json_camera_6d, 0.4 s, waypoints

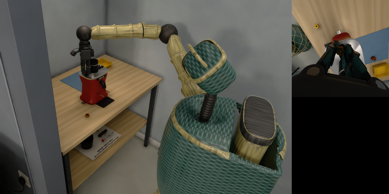R -362 -162 1495, -10 82 57, -33 -57 75, 22. Base. Camera 991, 10 -81 -57
{"arm": {"position": [-0.362, -0.162, 1.495], "rotation": [-0.938, 0.111, -0.329, -0.332, -0.569, 0.753], "gripper": 0.022}, "base": [0.000, 0.000, 0.000]}

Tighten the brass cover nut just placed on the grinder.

{"arm": {"position": [-0.361, -0.161, 1.495], "rotation": [-0.868, -0.354, 0.348, 0.485, -0.459, 0.744], "gripper": 0.014}, "base": [0.000, 0.000, 0.000]}
